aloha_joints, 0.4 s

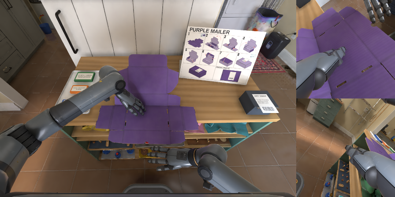R joints -25 49 -36 134 49 -46 -43, 257 -100 793, 3 13 -99, 23 96 13, 28, tips 58 103 74, 33 143 96, 6 153 102, -22 144 97. L joints 34 40 -45 101 65 -85 -35, 498 127 868, -10 35 -93, -2 93 35, 30, tips 58 -103 74, 33 -143 96, 6 -156 97, -22 -144 97. Torso joints 718. Base. Head 0 53. Camera 121 1 1466, 61 0 -79, 0 -100 0
[0.598, 0.690, -0.788, 1.758, 1.141, -1.479, -0.613, 0.31, 0.058, -0.103, 0.074, 0.033, -0.143, 0.096, 0.006, -0.156, 0.097, -0.022, -0.144, 0.097, -0.441, 0.862, -0.635, 2.343, 0.850, -0.797, -0.757, 0.29, 0.058, 0.103, 0.074, 0.033, 0.143, 0.096, 0.006, 0.153, 0.102, -0.022, 0.144, 0.097, 0.718, 0.000, 0.000, 0.000, 0.000, 0.919]

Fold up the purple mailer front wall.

[0.624, 0.667, -0.829, 1.719, 1.112, -1.504, -0.589, 0.27, 0.058, -0.103, 0.074, 0.033, -0.143, 0.096, 0.006, -0.148, 0.106, -0.022, -0.144, 0.098, -0.437, 0.763, -0.639, 2.390, 0.699, -0.873, -0.603, 0.29, 0.058, 0.103, 0.074, 0.033, 0.143, 0.097, 0.006, 0.152, 0.102, -0.021, 0.144, 0.097, 0.718, 0.000, 0.000, 0.000, -0.001, 0.919]
